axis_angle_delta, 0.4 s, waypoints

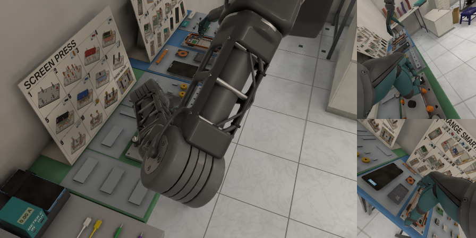R 158 -339 91, 0 0 -100, 100 0 0, 96, tips 15 -12 123, 21 106 124, 4 106 125, -13 107 122. L 227 124 58, -3 0 -100, 18 98 0, 4, tips 17 -33 107, 18 -59 108, 7 -44 67, -10 -42 60. Base. Camera 83 781 801, 13 -67 -73, -98 -21 2

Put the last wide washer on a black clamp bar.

right position: 0.0 0.0 0.0; rotation: -0.46 -0.89 -0.02 0.2; thumb: 0.0 0.0 0.0; index: 0.0 0.0 0.0; ring: 0.0 0.0 0.0
left position: -0.1 0.0 -0.4; gripper: 0.1; thumb: 0.0 -0.1 -0.1; index: 0.1 0.5 -0.1; middle: 0.0 0.0 0.0; ring: 0.0 0.0 -0.1
base: 0.0 0.0 0.0
